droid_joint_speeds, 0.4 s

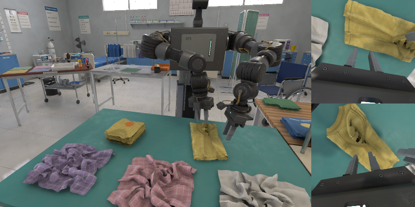R joints 90 7 -106 88 -64 2 27, 519 -12 875, 0 17 -99, 59 80 14, 31. L joints 84 7 -99 55 -69 9 49, 631 76 861, 0 -21 -98, -100 0 0, 34. Torso joints 745. Base. Camera 1311 -198 1277, -93 -6 -37, -6 100 0

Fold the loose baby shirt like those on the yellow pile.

[0.03, -0.13, -0.08, 0.14, -0.01, -0.06, -0.36, 0.75, 0.00, 0.00, 0.00, 0.00, 0.00, 0.00, 0.00, 0.69, 0.000, 0.000, 0.000, 0.000]
